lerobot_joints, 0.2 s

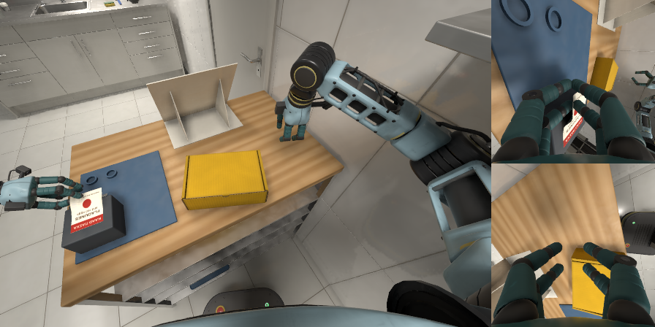R joints 72 40 -62 99 67 -99 -129, 539 -177 1093, 24 0 -97, -97 0 -24, 29, tips 19 -23 131, 19 23 131, -19 23 131, -19 -23 131. L joints 21 76 -31 63 -43 82 -102, 449 454 996, 26 -77 -59, 20 -55 81, 0, tips 19 4 131, 19 -9 131, -19 -6 131, -19 7 131. Torso joints 788. Base. Head -6 52. Camera 129 -7 1481, 61 -7 -79, -11 -99 0
{"right_j1.pos": 71.9, "right_j2.pos": 40.4, "right_j3.pos": -61.6, "right_j4.pos": 99.2, "right_j5.pos": 67.0, "right_j6.pos": -99.4, "right_j7.pos": -129.3, "right_grip.pos": 26, "right_thumb_x.pos": 19.0, "right_thumb_y.pos": -22.9, "right_thumb_z.pos": 131.0, "right_index_x.pos": 18.6, "right_index_y.pos": 22.6, "right_index_z.pos": 130.9, "right_middle_x.pos": -18.6, "right_middle_y.pos": 23.0, "right_middle_z.pos": 131.2, "right_ring_x.pos": -18.6, "right_ring_y.pos": -23.0, "right_ring_z.pos": 131.4, "left_j1.pos": 20.7, "left_j2.pos": 75.5, "left_j3.pos": -31.1, "left_j4.pos": 63.1, "left_j5.pos": -43.0, "left_j6.pos": 81.8, "left_j7.pos": -102.0, "left_grip.pos": 0, "left_thumb_x.pos": 18.5, "left_thumb_y.pos": 3.9, "left_thumb_z.pos": 130.6, "left_index_x.pos": 18.6, "left_index_y.pos": -8.8, "left_index_z.pos": 130.8, "left_middle_x.pos": -18.6, "left_middle_y.pos": -6.0, "left_middle_z.pos": 130.9, "left_ring_x.pos": -18.6, "left_ring_y.pos": 7.0, "left_ring_z.pos": 131.4, "t1.pos": 788.1, "forward.pos": 0.0, "left.pos": 0.0, "turn_left.pos": 0.0, "pan.pos": -6.1, "tilt.pos": 52.0}

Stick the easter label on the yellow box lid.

{"right_j1.pos": 72.2, "right_j2.pos": 40.2, "right_j3.pos": -61.4, "right_j4.pos": 100.4, "right_j5.pos": 67.4, "right_j6.pos": -100.2, "right_j7.pos": -128.1, "right_grip.pos": 27, "right_thumb_x.pos": 19.0, "right_thumb_y.pos": -22.8, "right_thumb_z.pos": 131.1, "right_index_x.pos": 18.6, "right_index_y.pos": 23.2, "right_index_z.pos": 130.8, "right_middle_x.pos": -18.6, "right_middle_y.pos": 22.7, "right_middle_z.pos": 131.3, "right_ring_x.pos": -18.6, "right_ring_y.pos": -22.8, "right_ring_z.pos": 131.5, "left_j1.pos": 20.3, "left_j2.pos": 79.2, "left_j3.pos": -29.9, "left_j4.pos": 66.6, "left_j5.pos": -41.0, "left_j6.pos": 80.9, "left_j7.pos": -99.2, "left_grip.pos": 0, "left_thumb_x.pos": 18.5, "left_thumb_y.pos": 1.8, "left_thumb_z.pos": 129.5, "left_index_x.pos": 18.6, "left_index_y.pos": -4.6, "left_index_z.pos": 129.1, "left_middle_x.pos": -18.6, "left_middle_y.pos": -1.0, "left_middle_z.pos": 129.0, "left_ring_x.pos": -18.6, "left_ring_y.pos": 1.0, "left_ring_z.pos": 129.1, "t1.pos": 788.2, "forward.pos": 0.0, "left.pos": -0.1, "turn_left.pos": 0.0, "pan.pos": -6.1, "tilt.pos": 51.9}
